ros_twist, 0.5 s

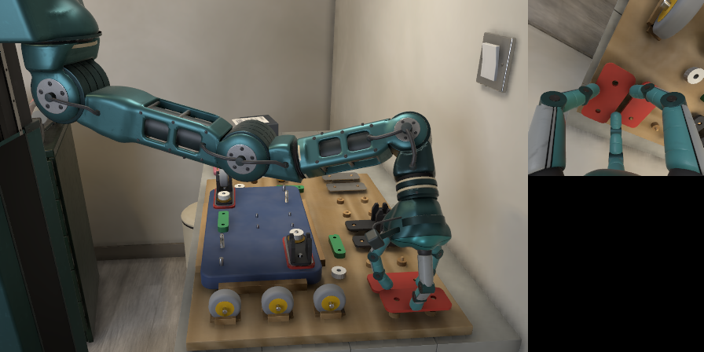R 673 -166 864, 0 0 -100, -14 99 0, 50, tips 0 -36 153, 27 16 152, -28 16 152. Base. Camera 497 -789 1323, -8 91 -40, 100 8 -1

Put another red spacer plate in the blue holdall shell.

twist: {linear: {x: 0.001, y: 0.000, z: 0.095}, angular: {x: 0.00, y: 0.00, z: 0.00}}
gripper: {position: 0.035}
thumb: {thumb_x: 0.000, thumb_y: 0.000, thumb_z: 0.000}
index: {index_x: 0.000, index_y: 0.000, index_z: 0.000}
middle: {middle_x: 0.000, middle_y: 0.000, middle_z: 0.000}
cmd_vel: {linear: {x: 0.000, y: 0.000}, angular: {z: 0.000}}
